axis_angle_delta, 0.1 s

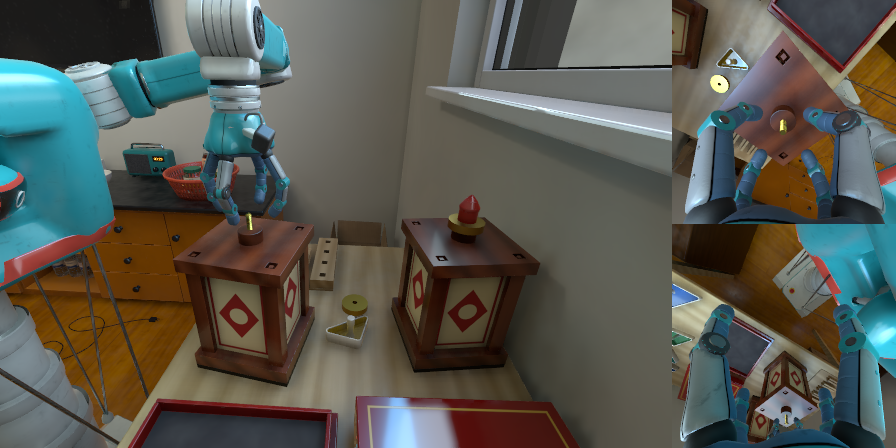R 245 -66 343, 0 0 -100, -9 100 0, 126, tips 0 -73 123, 72 0 123, 0 72 123, -72 0 123. L 431 169 255, 0 0 -100, 12 -99 0, 61, tips 0 37 123, 39 0 123, 0 -38 123, -38 0 124. Base. Camera 685 -179 427, -30 85 -43, 94 34 2

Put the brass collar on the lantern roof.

right position: 0.0 0.0 0.0
left position: 0.1 0.0 2.9; rotation: 0.66 0.51 0.56 0.1; gripper: 6.0; thumb: 0.0 0.0 -0.1; index: -0.2 0.0 0.0; middle: 0.0 0.0 0.0; ring: 0.2 0.0 0.0
